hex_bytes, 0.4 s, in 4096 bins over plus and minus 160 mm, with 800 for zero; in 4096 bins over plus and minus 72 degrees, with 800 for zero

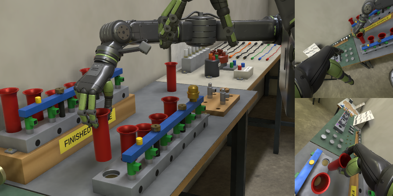R -133 343 917, -1 100 -3, -54 -3 -84, 35, tips 15 20 124, 24 70 126, 6 71 125, -10 43 56, -22 42 51. L 88 124 716, 0 100 0, 97 0 -24, 96, tips 15 12 123, 21 -106 124, 4 -106 125, -13 -107 122, -28 -104 102. Base. Camera 519, -1 30 95, 100 4 0

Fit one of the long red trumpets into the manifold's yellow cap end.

97388D8B3800800800C96800800800800800800800800800800800800800800800800800800800800800000800800800800800800800800800800800800800800800800800800
